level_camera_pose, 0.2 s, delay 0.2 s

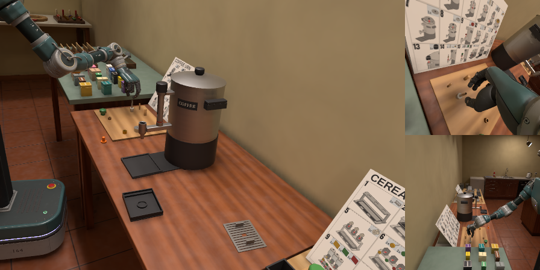R -294 555 1472, 0 100 0, 91 0 -42, 24, tips 15 27 125, 24 66 125, 6 66 125, -10 40 66, -22 39 60. Base. Camera 656, 5 45 89, 99 -12 0
R427639618500600500591500458024t500500500i500500500m500500500r500500500l500500500 B500500500

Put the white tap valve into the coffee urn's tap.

Ri500500501
